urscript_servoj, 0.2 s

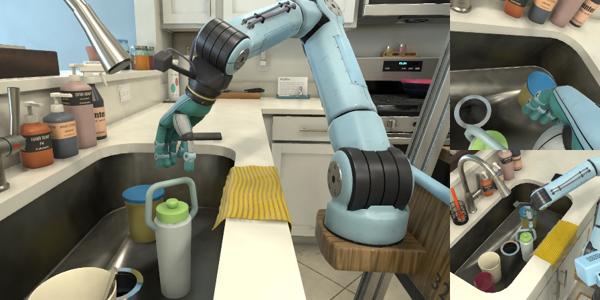R joints 84 45 121 138 -71 74 114, 620 -58 266, 1 22 -98, 73 -67 -14, 75, tips 15 2 124, 21 92 126, 4 91 125, -12 92 122, -27 92 108. Torso joints 483. Camera 477 526 452, 7 -96 -26, -100 -8 0
servoj([1.4719, 0.7854, 2.1110, 2.4081, -1.2364, 1.2860, 1.9969])
rq_move(56)
set_thumb([0.015, 0.002, 0.124])
set_index([0.021, 0.092, 0.126])
set_middle([0.004, 0.091, 0.125])
set_ring([-0.012, 0.092, 0.122])
set_little([-0.027, 0.092, 0.108])
set_torso([0.483])

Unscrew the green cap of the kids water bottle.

servoj([1.2867, 0.5877, 1.9521, 2.4251, -1.2534, 1.2653, 2.1010])
rq_move(69)
set_thumb([0.015, 0.003, 0.124])
set_index([0.021, 0.092, 0.125])
set_middle([0.004, 0.090, 0.125])
set_little([-0.028, 0.093, 0.108])
